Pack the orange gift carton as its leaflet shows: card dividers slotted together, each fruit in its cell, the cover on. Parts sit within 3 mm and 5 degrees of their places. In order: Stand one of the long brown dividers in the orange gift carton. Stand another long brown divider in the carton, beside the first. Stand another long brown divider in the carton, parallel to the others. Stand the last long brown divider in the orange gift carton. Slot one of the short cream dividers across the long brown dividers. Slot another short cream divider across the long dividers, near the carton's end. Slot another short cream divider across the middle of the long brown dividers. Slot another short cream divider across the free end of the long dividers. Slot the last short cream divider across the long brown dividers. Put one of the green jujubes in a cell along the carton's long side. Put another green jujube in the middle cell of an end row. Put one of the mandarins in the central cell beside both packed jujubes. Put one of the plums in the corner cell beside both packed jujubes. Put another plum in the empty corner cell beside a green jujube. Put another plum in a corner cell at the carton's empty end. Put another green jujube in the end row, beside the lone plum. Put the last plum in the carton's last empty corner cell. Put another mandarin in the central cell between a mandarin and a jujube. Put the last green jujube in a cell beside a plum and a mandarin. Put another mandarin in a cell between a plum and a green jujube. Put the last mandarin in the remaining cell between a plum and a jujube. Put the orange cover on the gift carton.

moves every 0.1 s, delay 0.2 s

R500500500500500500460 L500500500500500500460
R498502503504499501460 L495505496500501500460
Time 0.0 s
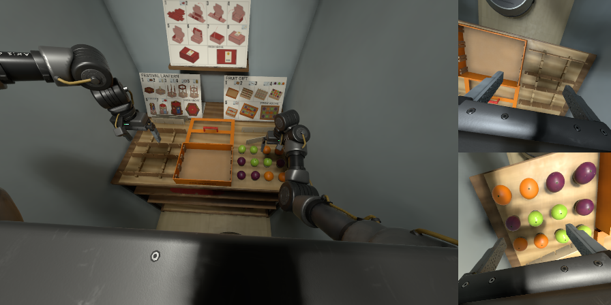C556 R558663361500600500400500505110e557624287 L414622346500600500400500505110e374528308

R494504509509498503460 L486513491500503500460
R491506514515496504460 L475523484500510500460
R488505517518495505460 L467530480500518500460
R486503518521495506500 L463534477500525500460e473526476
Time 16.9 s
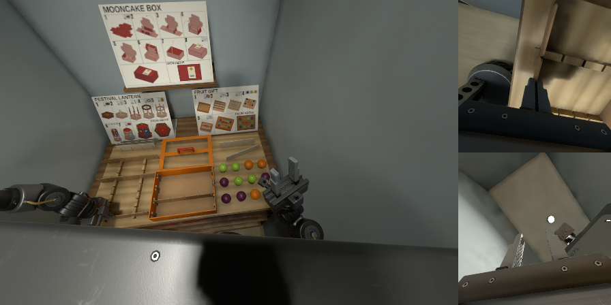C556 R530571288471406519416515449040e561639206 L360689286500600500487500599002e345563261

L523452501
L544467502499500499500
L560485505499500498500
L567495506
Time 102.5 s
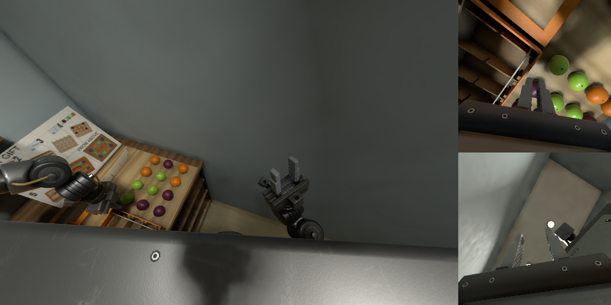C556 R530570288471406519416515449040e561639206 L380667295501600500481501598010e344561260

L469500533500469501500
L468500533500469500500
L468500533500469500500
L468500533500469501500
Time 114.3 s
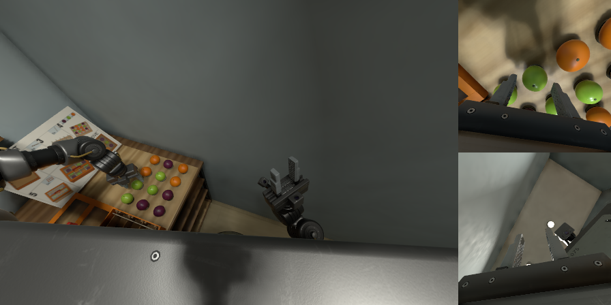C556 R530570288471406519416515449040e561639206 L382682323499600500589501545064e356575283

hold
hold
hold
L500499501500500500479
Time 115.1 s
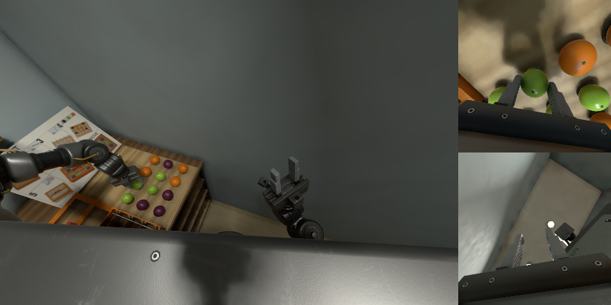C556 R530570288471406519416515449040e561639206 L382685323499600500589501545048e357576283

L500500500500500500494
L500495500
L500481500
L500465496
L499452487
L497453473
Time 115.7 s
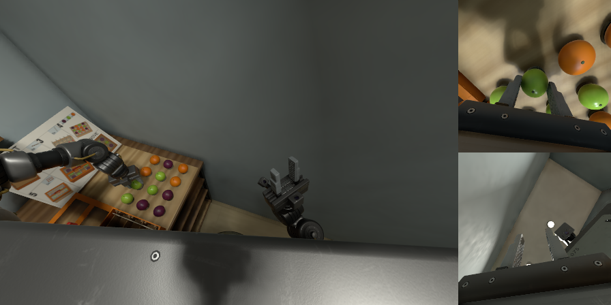C556 R530570288471406519416515449040e561639206 L382680323499600500589500545047e355573281

L494467454
L492484438
L491495431
L491498430
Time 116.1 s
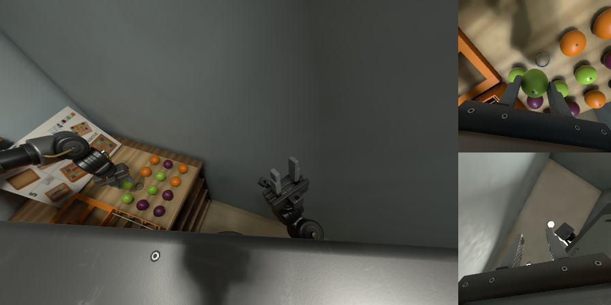C556 R530570288472406519416515449040e560639206 L380665310499600500589501545047e347563268

L491499430
L492500431
L492500432
L493501437
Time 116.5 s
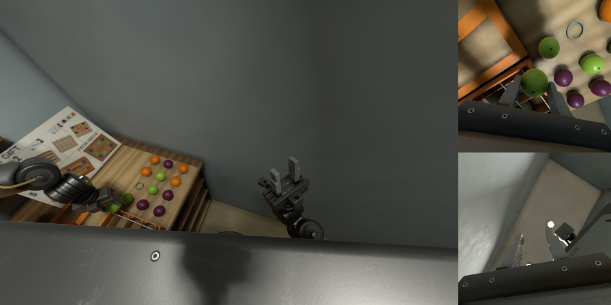C556 R530570288471406519416515449040e561639206 L377665284499600500589501545047e342554250

Re501500500 L494504450e499483473
L496506466
L498504484
hold
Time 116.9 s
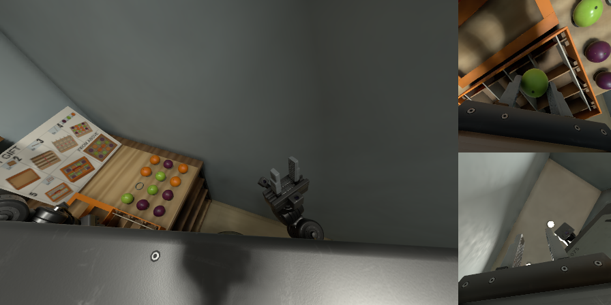C556 R530570288471406519416515449040e561639206 L374666262499600500589501545047e341547239

hold
hold
L500509500
L500518500500501499500
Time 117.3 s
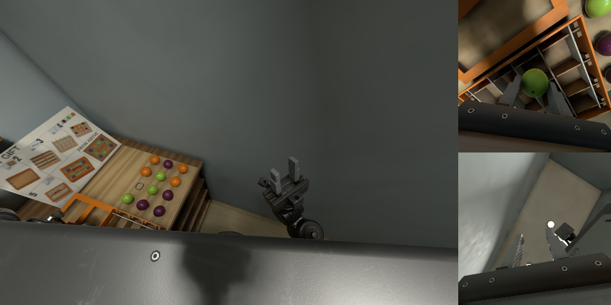C556 R530570288471406519416515449040e561639206 L374666259500600500589501545047e341546238

L500524500
L500524500
L500521500
L500517500
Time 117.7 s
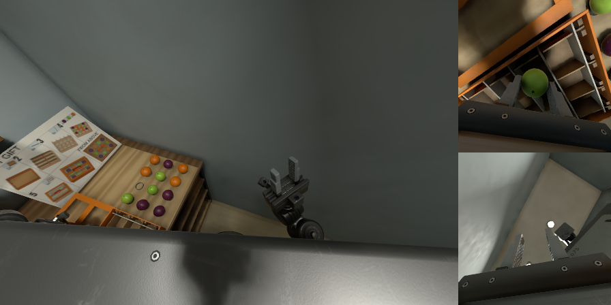C556 R530570288471406519416515449040e561639206 L374673259501600500590500544047e341552243

L500513500
L500511500
L501507500
hold
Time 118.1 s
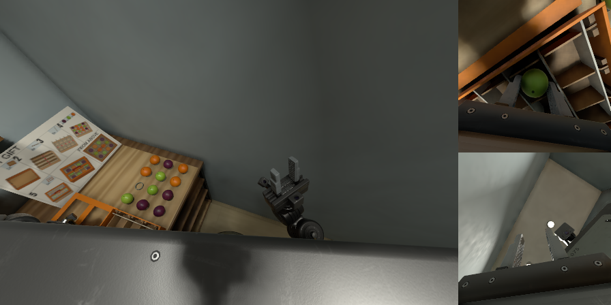C556 R530570288471406519416515449040e561639206 L373680259500600500590500544047e342557247

L500500500
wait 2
L500500500500500500510
L500500500500500500503
hold
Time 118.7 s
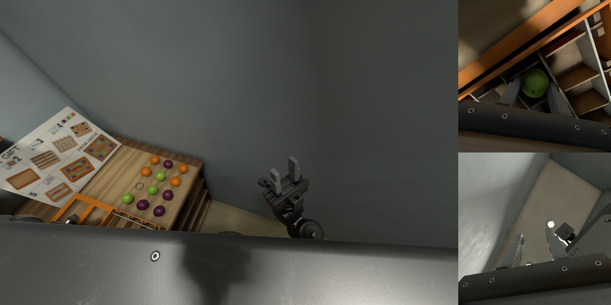C556 R530570288471406519416515449040e561639206 L374681259500600500590500544047e342557247

hold
hold
hold
hold
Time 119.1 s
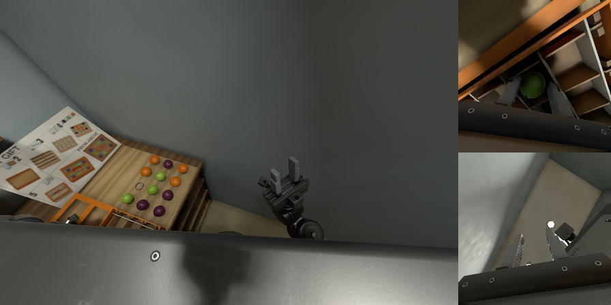C556 R530570288471406519416515449040e561639206 L374681259500600500590500544050e342557247

hold
L501485500500500500495
L502470503
L509462518
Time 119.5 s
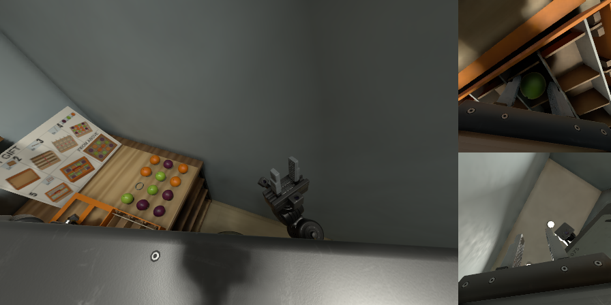C556 R530570288471406519416515449040e561639206 L374680259501600500590500544046e342556246

L517466535
L524477553
L527490561
L530498566499500500500
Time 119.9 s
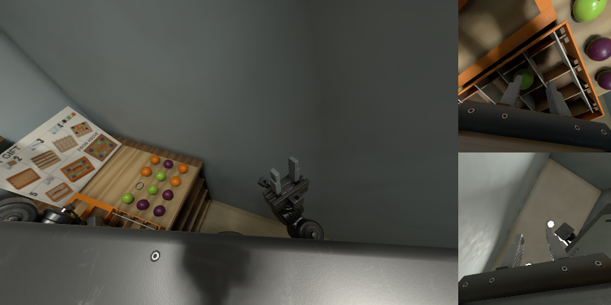C556 R530570288472406519416515449040e561639206 L380667273501600500590499544045e341553246

L531500566e516529560
L531500566
L531500565
L531500564
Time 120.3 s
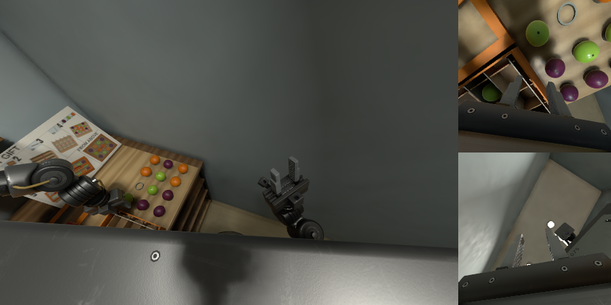C556 R530570288471406519416515449040e561639206 L390667295501600500590500544045e347564267

L530500564
L529502564
L528504560e535509549
L523508548
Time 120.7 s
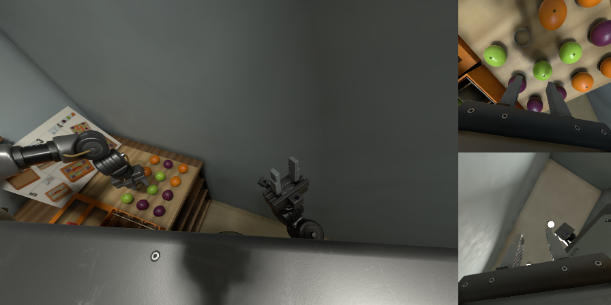C556 R530570288472406519416515449040e561639206 L402667320501600499590500544045e358570288

L516511534
L508509517
hold
hold
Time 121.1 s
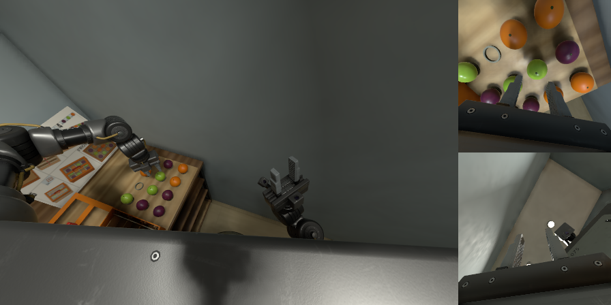C556 R530570288472406519416515449040e561639206 L409670335500600499590500544045e368573300

hold
hold
L500510500500500501519
L499520499
